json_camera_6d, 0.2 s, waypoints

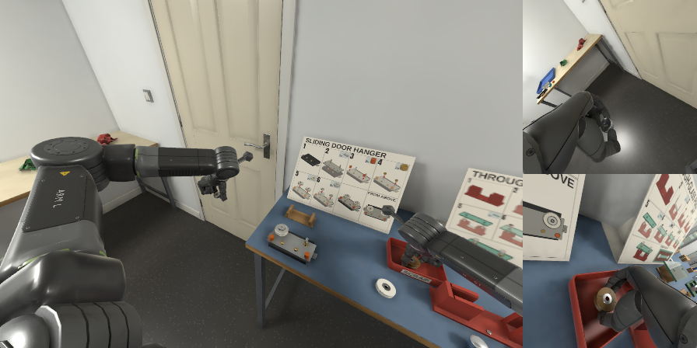R 487 279 585, 1 84 54, 95 -17 25, 42, tips 15 17 124, 24 75 126, 6 74 125, -10 42 56, -22 42 51. L -161 86 676, 1 83 55, 72 37 -58, 11, tips 17 -28 106, 18 -64 108, 7 -45 65, -10 -42 57, -22 -41 52. Base. Camera 577, -1 -84 -55
{"right": {"position": [0.487, 0.279, 0.585], "rotation": [-0.300, -0.516, 0.803, 0.954, -0.170, 0.247], "gripper": 0.042, "thumb": [0.015, 0.017, 0.124], "index": [0.024, 0.075, 0.126], "middle": [0.006, 0.074, 0.125], "ring": [-0.010, 0.042, 0.056], "little": [-0.022, 0.042, 0.051]}, "left": {"position": [-0.161, 0.086, 0.676], "rotation": [0.689, -0.405, 0.601, 0.724, 0.373, -0.580], "gripper": 0.011, "thumb": [0.017, -0.028, 0.106], "index": [0.018, -0.064, 0.108], "middle": [0.007, -0.045, 0.065], "ring": [-0.010, -0.042, 0.057], "little": [-0.022, -0.041, 0.052]}, "base": [0.000, 0.000, 0.000]}

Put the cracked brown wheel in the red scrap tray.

{"right": {"position": [0.487, 0.278, 0.585], "rotation": [-0.304, -0.519, 0.799, 0.952, -0.173, 0.250], "gripper": 0.044, "thumb": [0.015, 0.016, 0.124], "index": [0.024, 0.077, 0.126], "middle": [0.006, 0.076, 0.125], "ring": [-0.011, 0.042, 0.057], "little": [-0.021, 0.041, 0.052]}, "left": {"position": [-0.161, 0.086, 0.677], "rotation": [0.689, -0.405, 0.601, 0.724, 0.372, -0.580], "gripper": 0.008, "thumb": [0.017, -0.030, 0.105], "index": [0.019, -0.059, 0.106], "middle": [0.007, -0.045, 0.065], "ring": [-0.010, -0.042, 0.057], "little": [-0.021, -0.041, 0.052]}, "base": [0.000, 0.000, 0.000]}
